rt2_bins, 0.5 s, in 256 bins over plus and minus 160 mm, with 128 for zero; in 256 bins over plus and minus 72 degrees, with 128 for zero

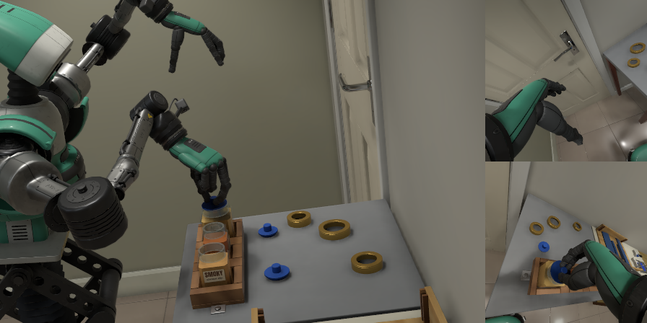R 418 -181 1021, -1 0 -100, 88 -47 -1, 9, tips 16 34 124, 23 58 125, 6 58 126, -10 43 56, -22 42 51. L 424 169 1221, 0 0 -100, -100 0 0, 96, tips 15 12 123, 21 -106 124, 4 -106 125, -13 -107 122, -28 -104 102. Base. Camera 451 -1587 1623, 3 93 -36, 99 -8 -14

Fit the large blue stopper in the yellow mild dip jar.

0 128 128 126 128 128 128 211 127 118 130 129 135 129 128 135 129 128 128 128 128 128 128 128 128 128 128 128 128 0 128 128 128 128 128 128 128 128 128 128 128 128 128 128 128 128 128 128
